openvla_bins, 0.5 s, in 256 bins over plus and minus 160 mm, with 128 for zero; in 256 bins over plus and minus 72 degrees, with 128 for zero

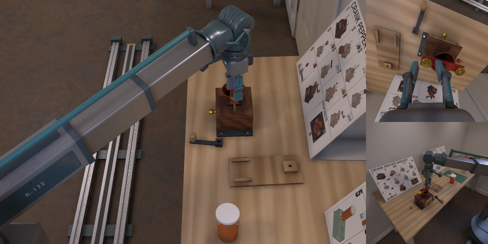R 145 -90 1350, 7 68 73, -30 -68 66, 40. Camera 1096, -7 -68 -73

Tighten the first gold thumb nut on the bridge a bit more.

128 132 132 128 128 128 34
